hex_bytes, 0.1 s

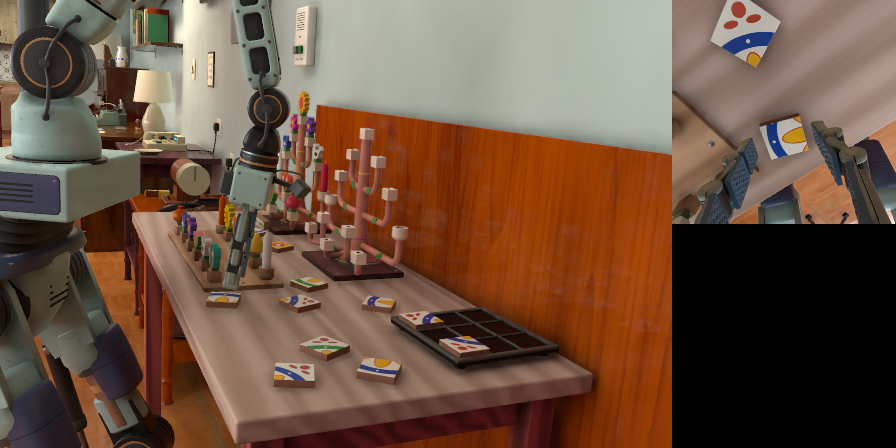R -151 319 1098, -16 99 0, -1 0 -100, 64. Camera 379, 1 20 98, 100 -6 0

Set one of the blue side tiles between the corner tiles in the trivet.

7F77FE801800800800897
